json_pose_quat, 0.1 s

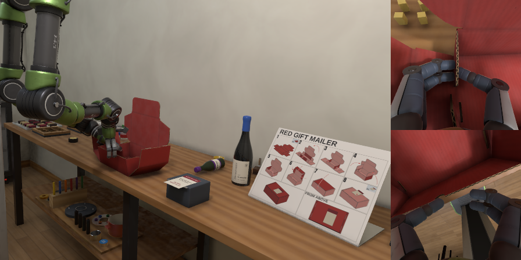R 363 -24 74, 9 1 -100, -32 -95 -4, 43, tips 0 -29 128, 12 31 131, -12 31 131. L 505 131 42, 75 -9 -65, -12 -99 1, 0, tips 0 7 128, 12 -8 131, -12 -7 129. Base. Camera -256 -1222 463, 67 72 -19, 74 -67 7
{"right": {"position": [0.363, -0.024, 0.074], "rotation": [0.013, -0.986, 0.162, -0.044], "gripper": 0.043, "thumb": [0.000, -0.029, 0.128], "index": [0.012, 0.031, 0.131], "middle": [-0.012, 0.031, 0.131]}, "left": {"position": [0.505, 0.131, 0.042], "rotation": [0.028, 0.907, -0.053, 0.418], "gripper": 0.000, "thumb": [0.000, 0.007, 0.128], "index": [0.012, -0.008, 0.131], "middle": [-0.012, -0.007, 0.129]}, "base": [0.000, 0.000, 0.000]}

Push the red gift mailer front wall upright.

{"right": {"position": [0.364, -0.019, 0.070], "rotation": [0.009, -0.986, 0.161, -0.043], "gripper": 0.052, "thumb": [0.000, -0.038, 0.131]}, "left": {"position": [0.504, 0.132, 0.040], "rotation": [0.020, 0.866, -0.030, 0.498], "thumb": [0.000, -0.003, 0.121], "index": [0.012, 0.002, 0.125], "middle": [-0.012, 0.004, 0.122]}}
